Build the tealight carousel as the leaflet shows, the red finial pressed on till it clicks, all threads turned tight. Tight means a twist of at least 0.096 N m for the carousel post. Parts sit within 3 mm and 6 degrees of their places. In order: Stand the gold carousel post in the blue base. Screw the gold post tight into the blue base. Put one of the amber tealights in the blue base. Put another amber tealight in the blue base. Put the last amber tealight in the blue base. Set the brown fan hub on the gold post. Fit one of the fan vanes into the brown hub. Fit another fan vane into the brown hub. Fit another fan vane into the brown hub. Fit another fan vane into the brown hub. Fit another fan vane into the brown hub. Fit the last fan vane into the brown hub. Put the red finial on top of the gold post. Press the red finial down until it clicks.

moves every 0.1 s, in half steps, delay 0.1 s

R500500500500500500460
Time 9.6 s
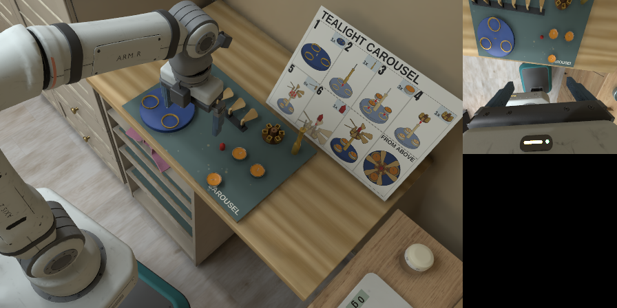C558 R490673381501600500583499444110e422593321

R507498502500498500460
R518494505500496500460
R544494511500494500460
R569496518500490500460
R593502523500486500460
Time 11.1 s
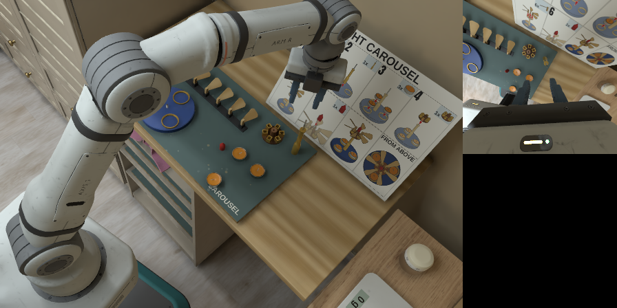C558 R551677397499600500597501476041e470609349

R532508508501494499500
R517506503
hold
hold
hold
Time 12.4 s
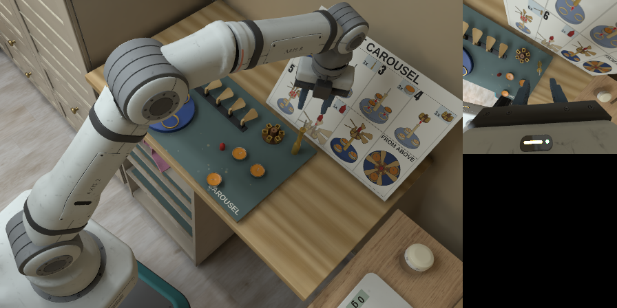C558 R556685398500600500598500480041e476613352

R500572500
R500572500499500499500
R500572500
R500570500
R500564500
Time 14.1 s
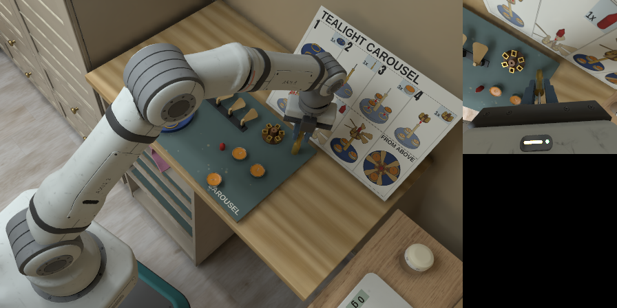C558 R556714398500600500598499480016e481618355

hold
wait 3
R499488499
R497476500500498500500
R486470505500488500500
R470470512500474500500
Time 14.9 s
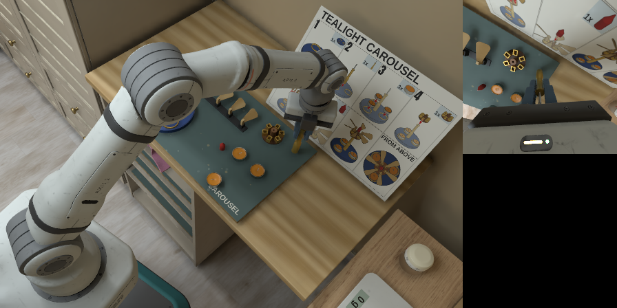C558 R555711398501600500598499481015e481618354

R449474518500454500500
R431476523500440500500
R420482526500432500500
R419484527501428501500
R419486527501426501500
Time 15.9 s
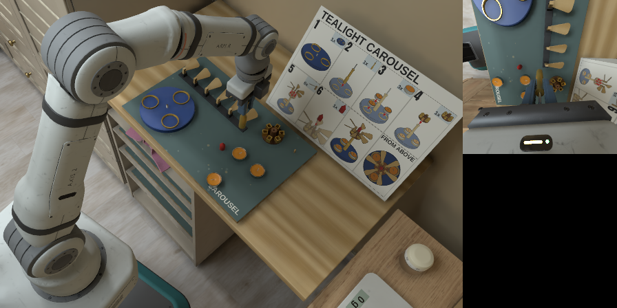C558 R518703411501600500557500582015e458604353

R419494527501428501500
R419496527500428503500
R419494527500426500500
R418496530500426500500
R417498529501428501500
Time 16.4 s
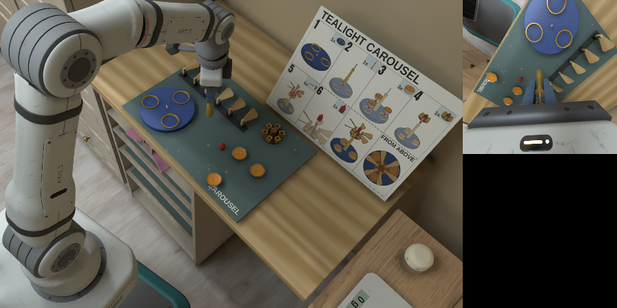C558 R497701419501600500494500600015e447601352

R419500527501428501500
R421502527500428500500
R426504526500432500500
R436508522500444500500
R450508517501456501500
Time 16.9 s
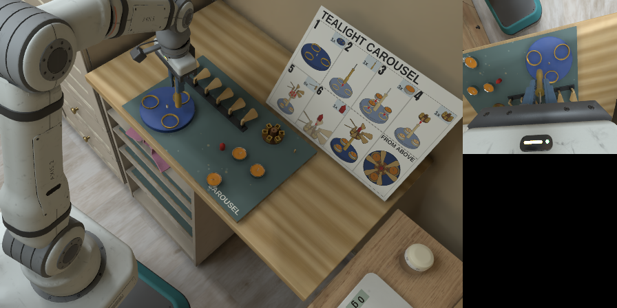C558 R476702426501600500436501577015e439599352

R467510509501470501500
R483512505499482501500
R494508503
hold
R500498500
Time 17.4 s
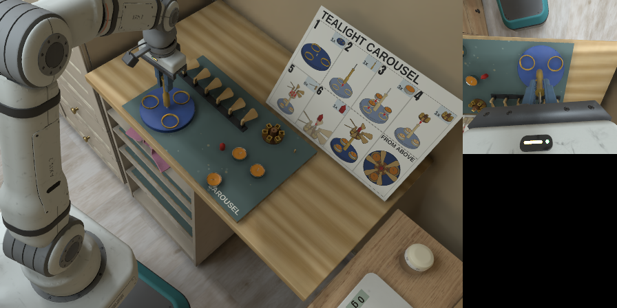C558 R470705428500600499422500563015e438599354

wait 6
R499502501
R498506504503500500500
R498508504
R500508503
R500510503
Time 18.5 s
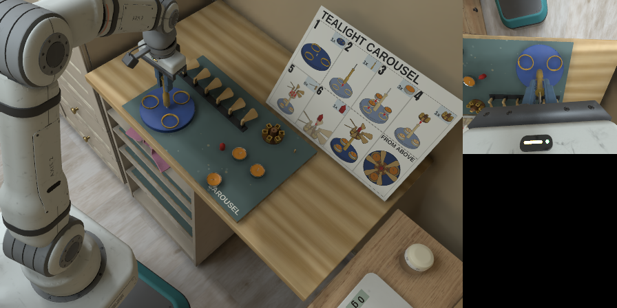C558 R470706428500600501422500563015e438599354

R500510503
R500510500
R499510499
R500510500
R500498500
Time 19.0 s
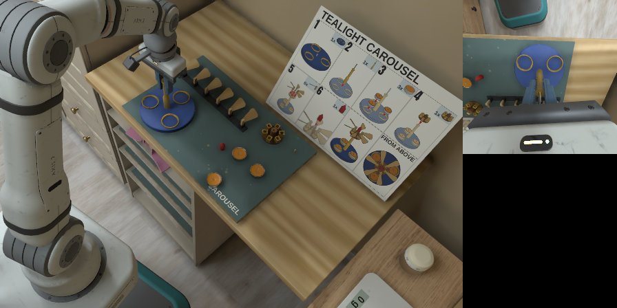C558 R470709429500600501422500563015e438600356

hold
hold
hold
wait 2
R500498500500548500500
R500498500500598500500
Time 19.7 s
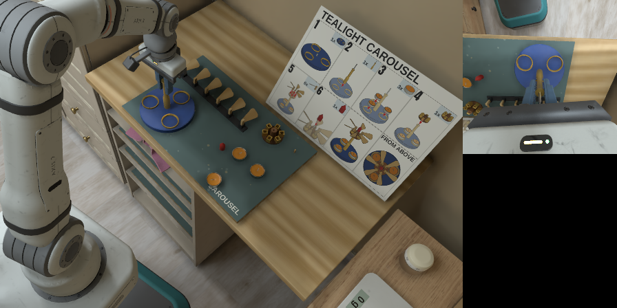C558 R470709429500600501422500563015e438600356

R500498500499622501500
R500498500499624501500
R500498497497624500500
R500498497497624500500
R500500497499624501500
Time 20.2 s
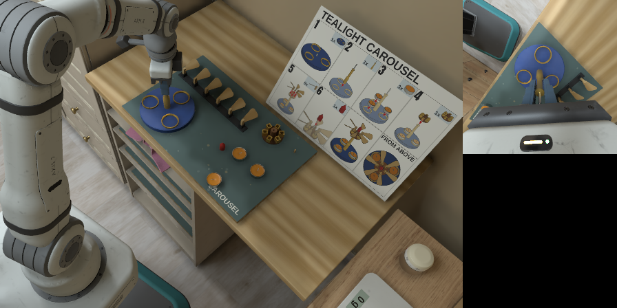C558 R470709429500600500511500599015e438600356

R500500497500624500500
R499500499499624501500
R497500497499624501500
R497500497499624501500
R497500497499622501500
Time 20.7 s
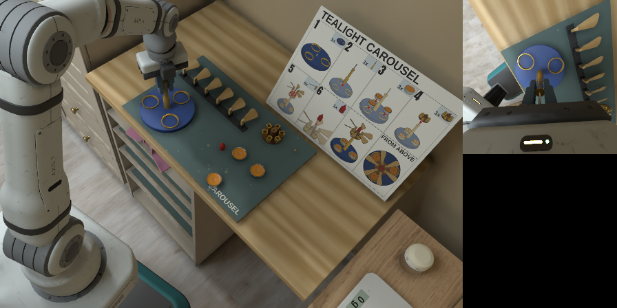C558 R470709428500600500597500523015e438600356

R497500497499622501500
R499500499499624501500
R497500500499624501500
R497500500500624500500
R497500500500624500500
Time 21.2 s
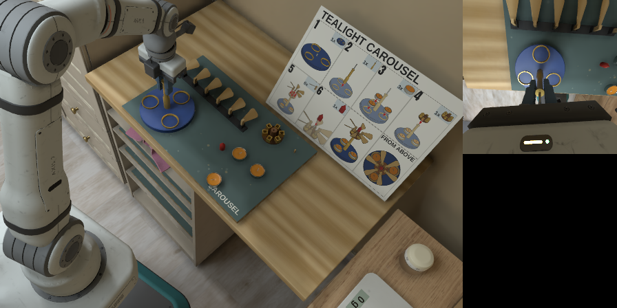C558 R469709429500600500564500423015e438600356

R497500500500624500500
R497500500499624501500
R497500500499624501500
R499500501497624500500
R500500500499624499500
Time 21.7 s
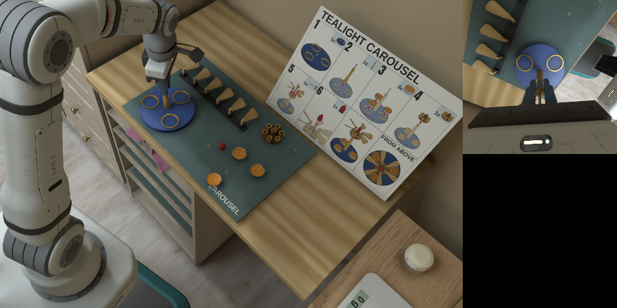C558 R469709429500600500470500405015e438600356

R500500500500624500500
R500500500500624500500
R500500500500624500500
R500500500500614500500
R500500500499574501500
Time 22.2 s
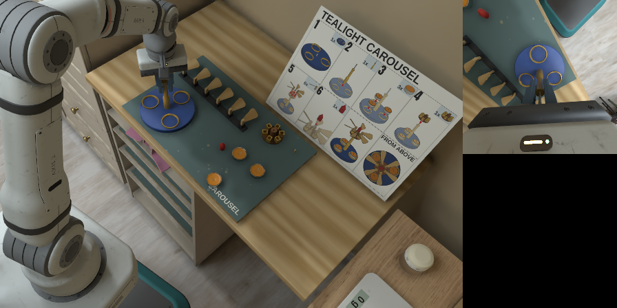C558 R469709429500600500401500485015e438600356

R500498500499530501500
hold
hold
R500500500500500500510
R500500500500500500509
hold
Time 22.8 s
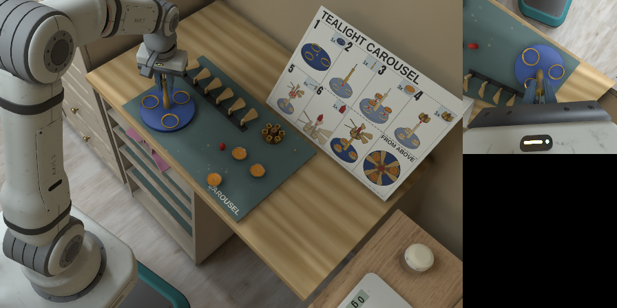C558 R469709429500600500402500518015e438600356

hold
R500500500500492500500
R500500500500450500500
R499500499501404499500
R499498499501380499500
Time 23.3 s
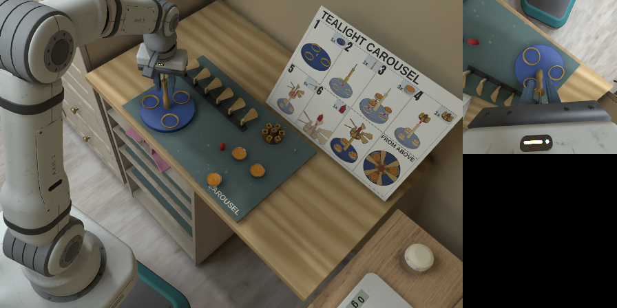C558 R470709429500600500400500504024e439600356

R499498499500376500500
R500500500500376500500
R500500500500376500500
R499500499500376500500
R499500499500374500500
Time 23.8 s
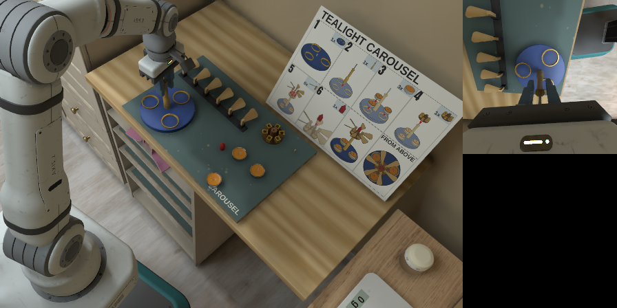C558 R469709429500600500450500413024e438600356

R500500500501374501500
R501498499501376501500
R501500499500376500500
R500500500500376500500
R500500500500376500500
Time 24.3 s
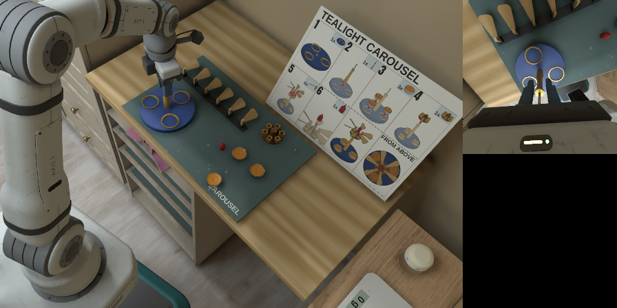C558 R469709428500600500557500418024e438600356

R500500500500376500500
R500500500501374499500
R500500500501374499500
R499498499500376500500
R499498499500376500500
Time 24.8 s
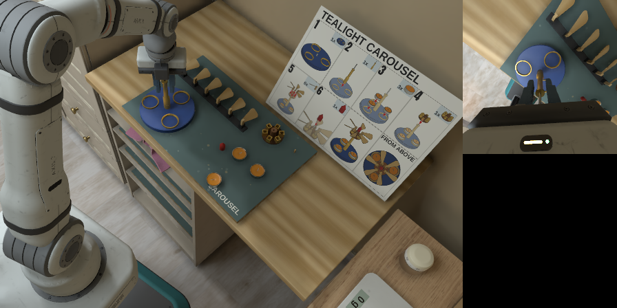C558 R469709429500600500599500516024e438600356

R500500500500376500500
R500500500500376500500
R500500500500376500500
R500500500501376501500
R500500500501376501500
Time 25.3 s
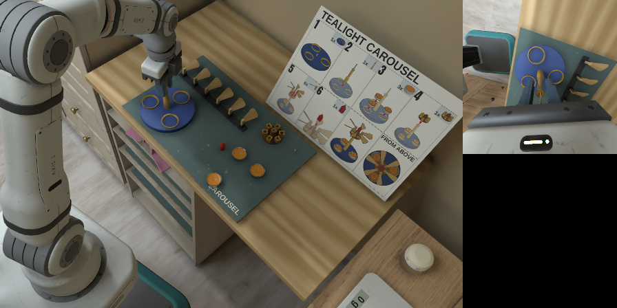C558 R469709429500600500530500596024e438600356

R500500500501374499500
R500500500501374499500
R500498500500384500500
R500498500500426500500
R500500500500470500500
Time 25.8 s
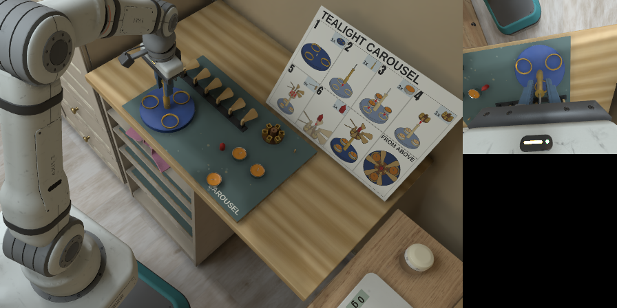C558 R469709429500600500423500564024e438600356

hold
hold
R500500500500502500476
hold
hold
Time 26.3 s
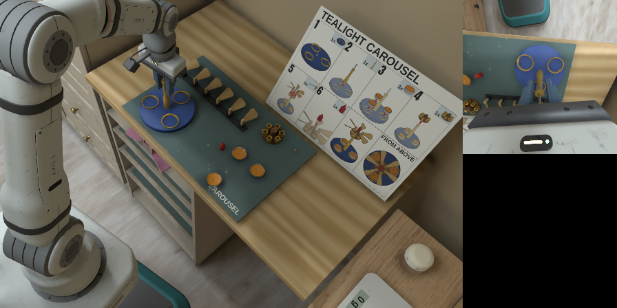C558 R469709429500600500420500560017e438600356

hold
hold
hold
R500500500500550500500
R500500500500598500500
R500500500500622500500
